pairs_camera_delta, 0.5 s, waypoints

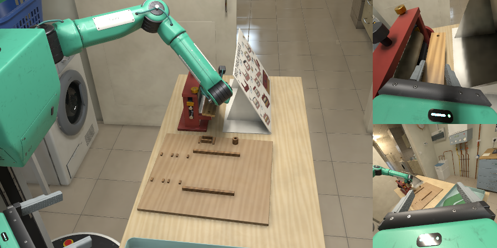R -207 170 699, 79 -27 55, 60 54 -60, 110. L 111 -126 1627, -5 -7 100, 94 35 7, 49. Base. Camera 984, -7 -80 -60

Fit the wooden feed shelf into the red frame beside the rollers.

R: position x=+0 y=+0 z=+0 rotation rx=+0.0 ry=+0.1 rz=+0.0 | L: position x=-6 y=-9 z=+24 rotation rx=+0.2 ry=-1.0 rz=+1.2 grip=-11 | base forward=+0 left=+0 turn_left=+0.0
